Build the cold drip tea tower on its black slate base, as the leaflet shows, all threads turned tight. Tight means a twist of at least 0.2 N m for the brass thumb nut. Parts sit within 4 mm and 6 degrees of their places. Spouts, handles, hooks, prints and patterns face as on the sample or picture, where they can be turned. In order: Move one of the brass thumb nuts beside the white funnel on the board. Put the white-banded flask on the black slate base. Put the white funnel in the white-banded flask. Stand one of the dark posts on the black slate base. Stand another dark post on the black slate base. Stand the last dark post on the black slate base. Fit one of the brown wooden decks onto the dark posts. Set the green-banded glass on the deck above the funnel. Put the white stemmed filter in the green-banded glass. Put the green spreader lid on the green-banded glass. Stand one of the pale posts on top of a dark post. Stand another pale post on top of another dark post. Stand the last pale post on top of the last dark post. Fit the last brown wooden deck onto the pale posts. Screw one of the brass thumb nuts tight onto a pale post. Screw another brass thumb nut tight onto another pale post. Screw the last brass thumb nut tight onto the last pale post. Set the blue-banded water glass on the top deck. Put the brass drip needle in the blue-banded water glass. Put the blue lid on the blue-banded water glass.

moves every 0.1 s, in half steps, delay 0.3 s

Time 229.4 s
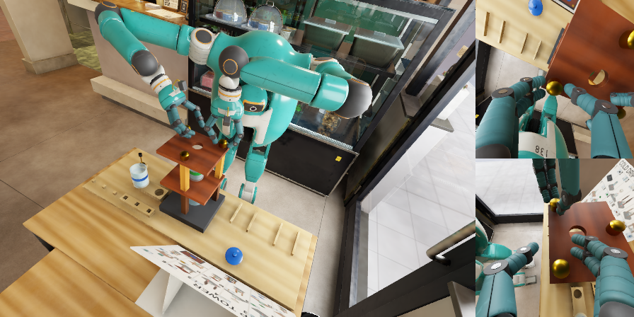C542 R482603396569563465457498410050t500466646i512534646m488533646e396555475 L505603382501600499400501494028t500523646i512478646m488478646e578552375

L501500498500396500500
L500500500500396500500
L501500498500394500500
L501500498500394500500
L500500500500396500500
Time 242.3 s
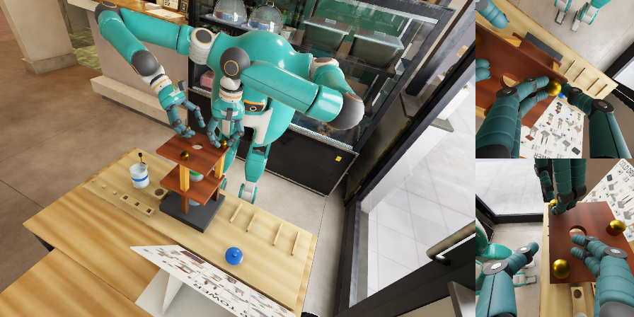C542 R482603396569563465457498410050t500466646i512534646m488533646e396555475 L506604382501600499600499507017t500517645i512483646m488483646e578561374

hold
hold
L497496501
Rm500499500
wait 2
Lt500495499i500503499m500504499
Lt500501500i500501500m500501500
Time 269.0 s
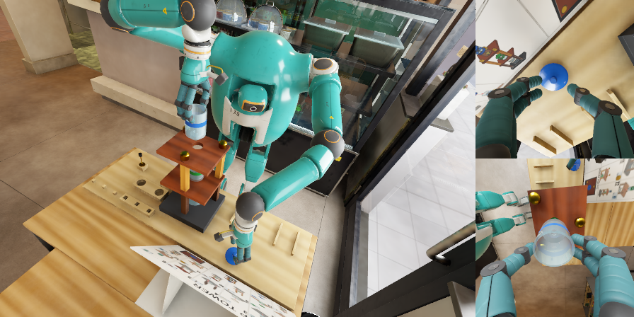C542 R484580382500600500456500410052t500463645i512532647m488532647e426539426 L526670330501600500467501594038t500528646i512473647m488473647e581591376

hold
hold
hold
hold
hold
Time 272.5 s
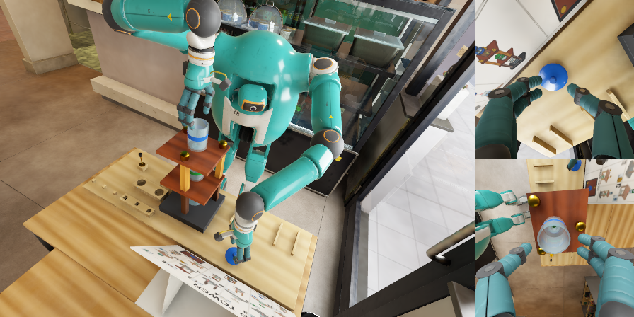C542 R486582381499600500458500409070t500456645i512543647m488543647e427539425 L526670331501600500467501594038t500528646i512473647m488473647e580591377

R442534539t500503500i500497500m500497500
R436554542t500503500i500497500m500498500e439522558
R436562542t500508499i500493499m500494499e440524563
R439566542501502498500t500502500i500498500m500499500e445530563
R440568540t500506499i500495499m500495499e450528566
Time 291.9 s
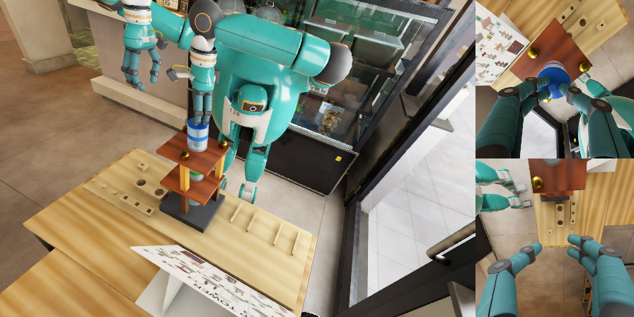C542 R446573402500600497457497410039t500471646i512528647m488528647e404535463 L486583381498600497467502594014t500516645i512484647m488486646e561537383

L500490500t500505501i500490500m500490500
L503480499t500505500
L510476499i500493500m500493500
L523476496t500502500
L549480493
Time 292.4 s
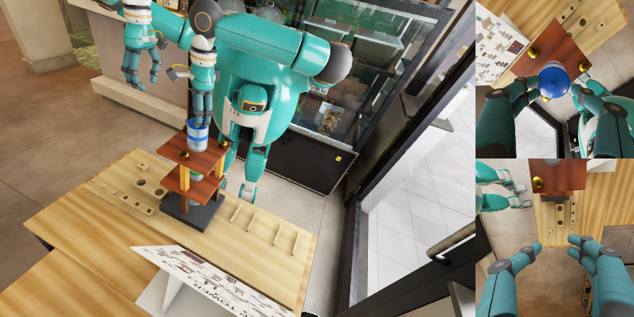C542 R446573402500600497457497410039t500471646i512528647m488528647e404535463 L486583381498600497467502594050t500535645i512468647m488468646e561537383

L576482489
L594486487
L603486486
L606488485e601494494
L606488485
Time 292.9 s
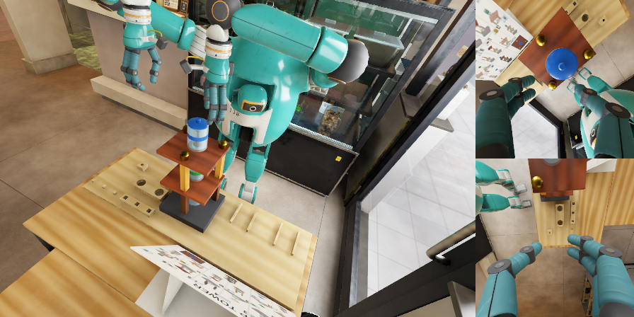C542 R446573402501600497457497410039t500471646i512528647m488528647e404535463 L496577380497600497467502594061t500540645i512462647m488462646e571534381

L605488487
L603490486
L599492486
L591494488
L572500489
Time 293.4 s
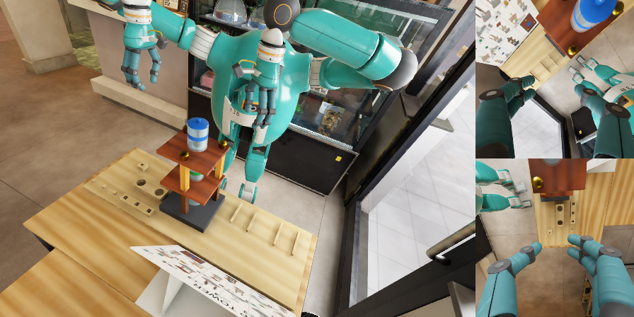C542 R446573402501600497457497410039t500471646i512528647m488528647e404534463 L526573376497600497467502594061t500540645i512462647m488461646e599534380

L549504493e545500518
L527512496
L508514498
L501510498
hold
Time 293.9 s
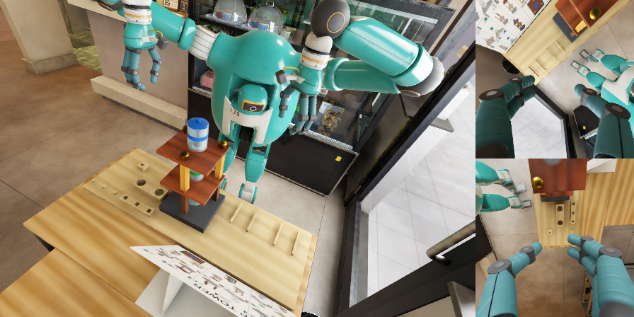C542 R446572402501600497457497410039t500471646i512528647m488528647e404535463 L547572374497600497467502594061t500540645i512461647m488461646e620536385

hold
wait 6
L500502500
hold
hold
hold
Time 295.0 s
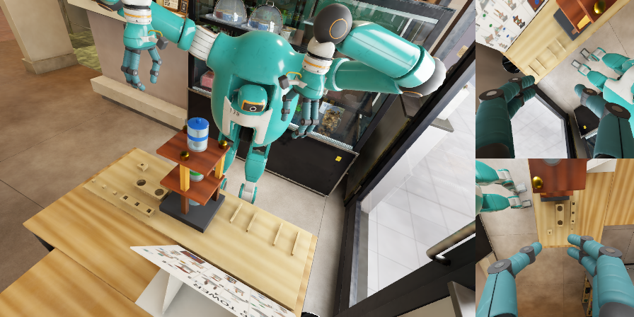C542 R446573402500600497457497410039t500471646i512528647m488528647e404535463 L549575373498600497467502594061t500540645i512461647m488461646e621536385

hold
hold
hold
hold
hold
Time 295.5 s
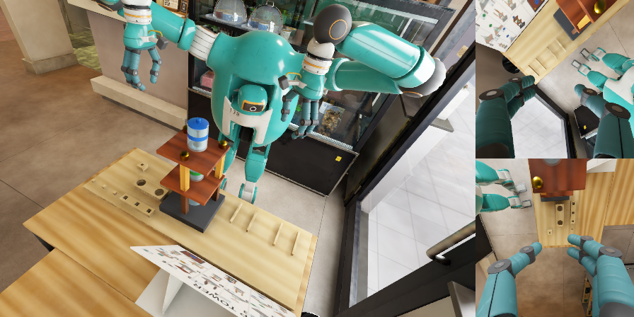C542 R446573402500600497457497410039t500471646i512528647m488528647e404535463 L549575373498600497467502594061t500540645i512461647m488461646e621536385

hold
hold
hold
hold
hold
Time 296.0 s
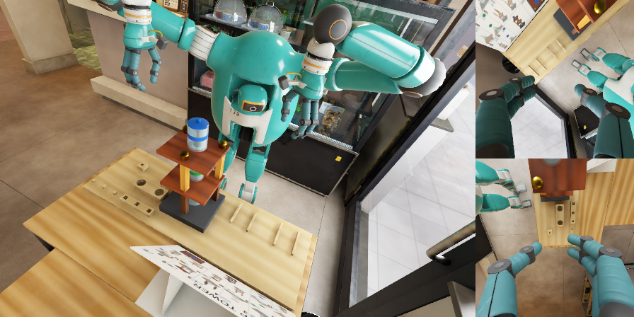C542 R446573402500600497457497410039t500471646i512528647m488528647e404535463 L549575373498600497467502594061t500540645i512461647m488461646e621536385

done
